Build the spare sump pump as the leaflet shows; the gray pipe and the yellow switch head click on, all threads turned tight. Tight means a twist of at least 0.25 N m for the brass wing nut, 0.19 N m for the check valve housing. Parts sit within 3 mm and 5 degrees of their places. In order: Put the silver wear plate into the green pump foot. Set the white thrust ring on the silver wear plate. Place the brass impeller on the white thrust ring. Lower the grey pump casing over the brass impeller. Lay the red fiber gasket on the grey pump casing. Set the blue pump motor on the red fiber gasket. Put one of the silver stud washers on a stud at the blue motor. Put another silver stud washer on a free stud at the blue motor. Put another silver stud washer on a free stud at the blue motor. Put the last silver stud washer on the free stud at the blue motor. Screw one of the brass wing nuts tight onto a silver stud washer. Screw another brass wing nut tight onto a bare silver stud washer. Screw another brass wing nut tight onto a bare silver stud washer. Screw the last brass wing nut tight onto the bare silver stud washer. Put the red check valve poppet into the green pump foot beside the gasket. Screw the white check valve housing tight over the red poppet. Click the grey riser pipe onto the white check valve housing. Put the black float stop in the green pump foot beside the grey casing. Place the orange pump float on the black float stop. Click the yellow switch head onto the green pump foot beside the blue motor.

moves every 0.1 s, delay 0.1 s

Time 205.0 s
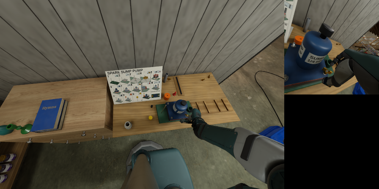C562 R584671295497599513557491582028t515516625i516577626m507543574e555541231 E583562

R500512499
R501511499
R503507494500502500500
R505503490500503500500
R504500487
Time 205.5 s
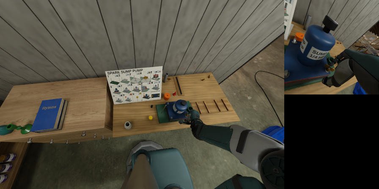C562 R584676294497599513557491581028t515516625i516577626m507543574e558544234 E583562

R500500486500502500500
R495500487
R491500488500499500500i499498500
R488500491500498500500i499496500
R486500495500497500500
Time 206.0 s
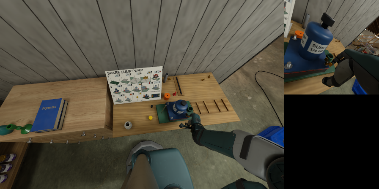C562 R583676288498599514559490580030t515516625i515581626m507543574e558543232 E583562

R486500501500497500500i500493499
R487501506499496500500i501492499
R490501511499496500500i502493499
R493500514500497500500i502495500
R498500516i502498500
